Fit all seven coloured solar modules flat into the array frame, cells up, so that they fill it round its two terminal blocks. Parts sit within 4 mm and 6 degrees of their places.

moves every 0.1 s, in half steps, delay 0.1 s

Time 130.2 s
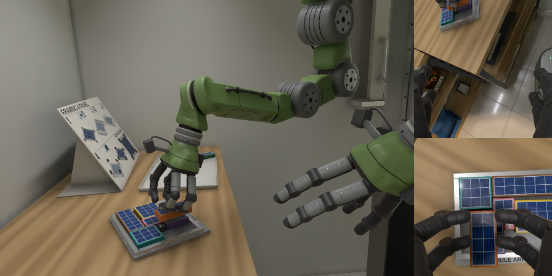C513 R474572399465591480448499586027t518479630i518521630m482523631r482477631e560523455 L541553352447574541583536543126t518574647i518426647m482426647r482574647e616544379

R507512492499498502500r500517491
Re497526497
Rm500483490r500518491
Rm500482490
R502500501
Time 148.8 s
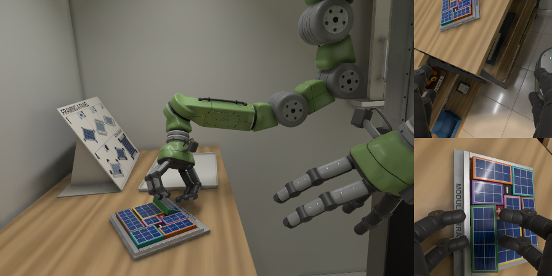C513 R475577421492581442423458453038t518473631i518526631m482527631r482473630e556531468 L541553352447574541583536543126t518574647i518426647m482426647r482574647e616544379

R498502499497498503500
R498504499
R498506499
R498508499
R498506499
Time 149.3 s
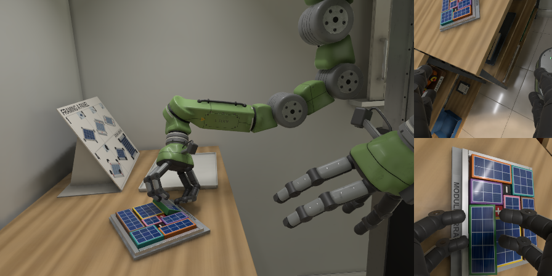C513 R474578420491580441424457452038t518473631i518526631m482527631r482473630e556531468 L541553352447574541583536543126t518574647i518426647m482426647r482574647e616544379

hold
hold
Rr500499501
R500502500t500506500i500495500m500495500r500504501
hold
hold
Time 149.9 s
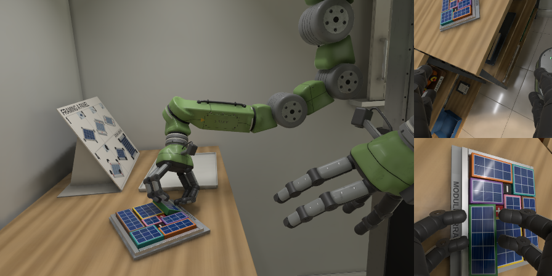C513 R474579420491580441423457452033t518476631i518524631m482525631r482475630e555531468 L541553352447574541583536543126t518574647i518426647m482426647r482574647e616544379

Rt500499499i500498499m500498499r500501500
Rt500500499i500496498m500495498r500504499
hold
Rt500503499i500495499m500493498r500505499
Rt500503499i500496499m500492497r500506498
Rt500503499i500496499m500491497r500507498
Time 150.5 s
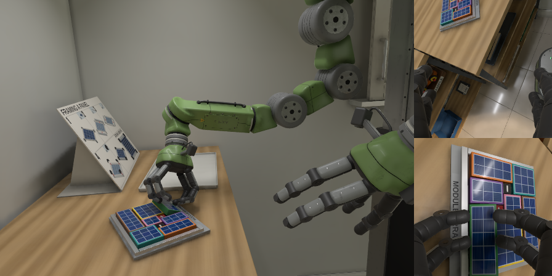C513 R474579420491580441424457452022t518479629i518518629m482523631r482477630e555531468 L541553352447574541583536543126t518574647i518426647m482426647r482574647e616544379

Rt500499501i500505502m500498500r500502501
hold
Ri500505502r500503501
Rt500499501m500497500
R501498498504500493500m500496499
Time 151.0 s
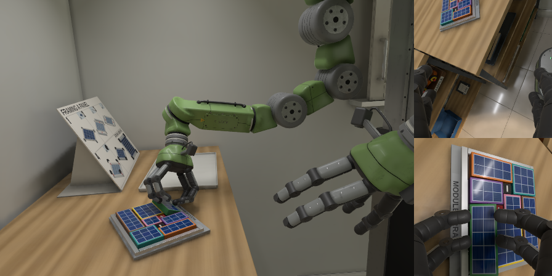C513 R474579420491580441424457452026t518479630i518521630m482523631r482477630e555531468 L541553352447574541583536543126t518574647i518426647m482426647r482574647e616544379

R498492499513500479500
R496486499519500469500r500503500
R494482498521500468500m500496498
R497482497521500468500m500496498r500504499
R497482497522500466500r500504498
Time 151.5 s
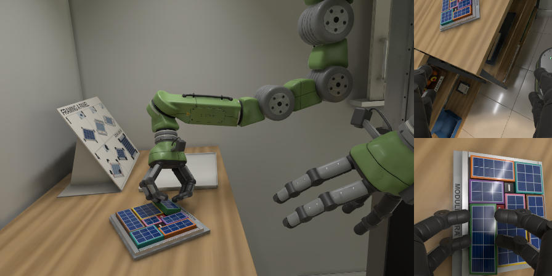C513 R473577420508587451417478448026t518479631i518521630m482523631r482477632e544524464 L541553352447574541583536543126t518574647i518426647m482426647r482574647e616544379

R498484499517500475500m500496498
R500492500509500489500m500495498r500505497
hold
Rr500506497
Rm500495497r500506497
